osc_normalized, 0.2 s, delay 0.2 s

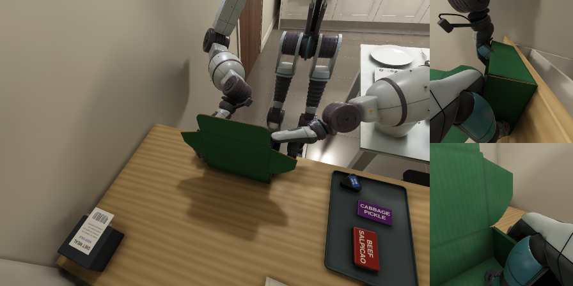R 661 -227 861, 56 22 -80, 60 -77 20, 43, tips 34 29 152, 29 93 155, 6 93 154. L 661 -15 875, 69 -16 -71, 1 98 -21, 5, tips 22 -44 152, 29 -68 152, 5 -71 155. Base. Camera 1033 13 1500, -52 -32 -79, -37 92 -13

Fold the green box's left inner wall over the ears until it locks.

[0.000, 0.000, 0.000, 0.000, 0.000, 0.000, 0.15, 0.000, 0.000, 0.000, 0.000, 0.000, 0.000, 0.000, 0.000, 0.000, 0.000, 0.002, -0.017, 0.002, -0.075, 0.023, 1.00, 0.000, 0.000, 0.000, 0.000, 0.000, 0.000, 0.000, 0.000, 0.000, 0.000, 0.000, 0.000]
